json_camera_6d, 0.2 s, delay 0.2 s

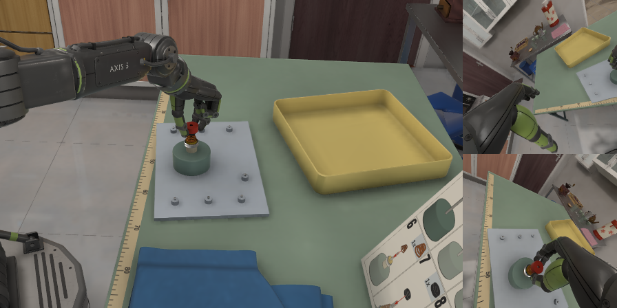R -77 -55 1037, -3 81 59, 64 -44 63, 21, tips 15 27 125, 24 64 126, 6 63 125, -10 41 61, -21 41 55. L -255 -388 1118, -4 81 59, -93 18 -32, 96, tips 15 12 123, 21 -106 124, 4 -106 125, -13 -107 122, -28 -104 102. Base. Camera 674, 4 -81 -59
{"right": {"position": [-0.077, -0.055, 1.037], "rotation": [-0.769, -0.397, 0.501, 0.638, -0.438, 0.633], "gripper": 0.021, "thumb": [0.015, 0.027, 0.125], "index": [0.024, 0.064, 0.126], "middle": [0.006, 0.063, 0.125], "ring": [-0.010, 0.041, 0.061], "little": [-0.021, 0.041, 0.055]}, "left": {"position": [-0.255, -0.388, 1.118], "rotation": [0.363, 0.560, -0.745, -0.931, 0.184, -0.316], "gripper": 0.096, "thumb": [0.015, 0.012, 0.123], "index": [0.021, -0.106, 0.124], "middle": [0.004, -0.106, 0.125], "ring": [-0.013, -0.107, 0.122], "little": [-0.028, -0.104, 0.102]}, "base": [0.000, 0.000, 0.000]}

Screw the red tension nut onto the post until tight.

{"right": {"position": [-0.080, -0.056, 1.037], "rotation": [-0.305, -0.571, 0.762, 0.952, -0.154, 0.265], "gripper": 0.006, "thumb": [0.016, 0.030, 0.123], "index": [0.023, 0.059, 0.124], "middle": [0.006, 0.061, 0.124], "ring": [-0.010, 0.041, 0.061], "little": [-0.021, 0.040, 0.056]}, "left": {"position": [-0.255, -0.388, 1.118], "rotation": [0.363, 0.559, -0.745, -0.931, 0.185, -0.315], "gripper": 0.096, "thumb": [0.015, 0.012, 0.123], "index": [0.021, -0.106, 0.124], "middle": [0.004, -0.106, 0.125], "ring": [-0.013, -0.107, 0.122], "little": [-0.028, -0.104, 0.102]}, "base": [0.000, 0.000, 0.000]}
